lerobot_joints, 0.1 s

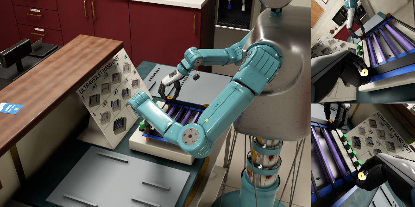R joints 34 20 -52 106 17 -75 31, 459 -45 116, 0 -1 -100, 90 43 0, 23, tips 16 29 124, 24 66 125, 6 67 124. L joints 35 43 -38 95 75 -67 -43, 458 206 116, -1 1 -100, -34 94 1, 23, tips 15 -29 124, 24 -66 125, 6 -67 125. Torso joints 359. Base. Camera -67 1319 1070, 33 -76 -56, -92 -39 -2
{"right_j1.pos": 34.4, "right_j2.pos": 20.1, "right_j3.pos": -52.2, "right_j4.pos": 106.1, "right_j5.pos": 16.9, "right_j6.pos": -75.4, "right_j7.pos": 31.3, "right_grip.pos": 24, "right_thumb_x.pos": 15.5, "right_thumb_y.pos": 28.6, "right_thumb_z.pos": 123.5, "right_index_x.pos": 23.9, "right_index_y.pos": 66.0, "right_index_z.pos": 124.8, "right_middle_x.pos": 6.0, "right_middle_y.pos": 67.2, "right_middle_z.pos": 124.2, "left_j1.pos": 35.1, "left_j2.pos": 42.7, "left_j3.pos": -38.5, "left_j4.pos": 95.1, "left_j5.pos": 74.6, "left_j6.pos": -67.0, "left_j7.pos": -42.9, "left_grip.pos": 24, "left_thumb_x.pos": 15.4, "left_thumb_y.pos": -28.9, "left_thumb_z.pos": 123.9, "left_index_x.pos": 23.9, "left_index_y.pos": -66.4, "left_index_z.pos": 125.1, "left_middle_x.pos": 5.7, "left_middle_y.pos": -67.4, "left_middle_z.pos": 124.7, "t1.pos": 358.8, "forward.pos": 0.0, "left.pos": 0.0, "turn_left.pos": 0.0}

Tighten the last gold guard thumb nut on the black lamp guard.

{"right_j1.pos": 42.3, "right_j2.pos": 26.8, "right_j3.pos": -55.9, "right_j4.pos": 99.7, "right_j5.pos": 45.9, "right_j6.pos": -62.4, "right_j7.pos": -1.2, "right_grip.pos": 23, "right_thumb_x.pos": 15.4, "right_thumb_y.pos": 29.4, "right_thumb_z.pos": 124.0, "right_index_x.pos": 23.8, "right_index_y.pos": 65.8, "right_index_z.pos": 124.8, "right_middle_x.pos": 6.0, "right_middle_y.pos": 65.8, "right_middle_z.pos": 124.2, "left_j1.pos": 23.6, "left_j2.pos": 40.4, "left_j3.pos": -30.0, "left_j4.pos": 107.6, "left_j5.pos": 49.1, "left_j6.pos": -64.3, "left_j7.pos": -6.9, "left_grip.pos": 23, "left_thumb_x.pos": 15.7, "left_thumb_y.pos": -29.6, "left_thumb_z.pos": 123.7, "left_index_x.pos": 23.9, "left_index_y.pos": -66.8, "left_index_z.pos": 125.1, "left_middle_x.pos": 5.7, "left_middle_y.pos": -66.4, "left_middle_z.pos": 124.7, "t1.pos": 359.4, "forward.pos": 0.0, "left.pos": 0.1, "turn_left.pos": 0.0}
